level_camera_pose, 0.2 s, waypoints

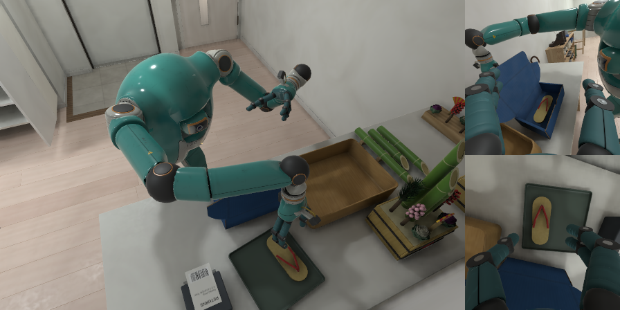R 179 718 320, 13 97 -22, -76 -5 -65, 76, tips 0 -47 145, 12 45 146, -12 46 147. L 123 589 704, -62 14 -77, -70 33 63, 126, tips 0 75 145, 12 -74 147, -12 -74 147. Base. Camera 897, 1 76 65, 100 -1 0
R545680330513597478424495435076t500500500i500500500m500500500 L531647426438514423430533563126t500500500i500500500m500500500 B500500500

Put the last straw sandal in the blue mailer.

R546693329511597477419495441076
